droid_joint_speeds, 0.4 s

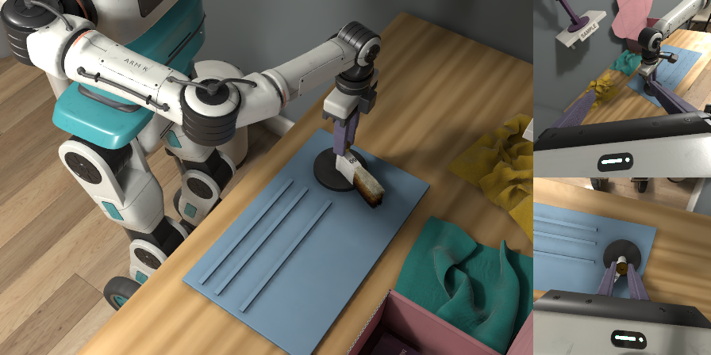R joints 81 2 -91 70 -98 86 -105, 487 39 98, 0 0 -100, 11 99 0, 25. L joints 31 57 14 131 -91 92 -9, 438 252 387, 62 -51 -60, -73 -65 -21, 128. Torso joints 384. Camera 728 -759 1041, -29 54 -79, 89 46 0

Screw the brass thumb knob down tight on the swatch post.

[-0.05, 0.00, 0.08, -0.01, -0.08, 0.06, 2.20, 1.00, 0.00, 0.00, 0.00, 0.00, 0.00, 0.00, 0.00, 0.00, -0.001]
